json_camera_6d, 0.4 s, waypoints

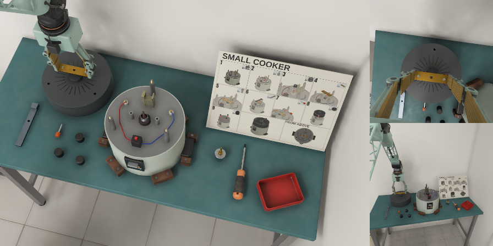R -387 -191 1507, 0 44 90, 97 22 -10, 109. Base. Camera 2141, 0 -44 -90
{"arm": {"position": [-0.387, -0.191, 1.507], "rotation": [0.241, -0.873, 0.424, 0.970, 0.219, -0.102], "gripper": 0.109}, "base": [0.000, 0.000, 0.000]}

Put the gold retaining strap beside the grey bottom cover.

{"arm": {"position": [-0.387, -0.188, 1.510], "rotation": [0.241, -0.873, 0.424, 0.970, 0.219, -0.102], "gripper": 0.099}, "base": [0.000, 0.000, 0.000]}
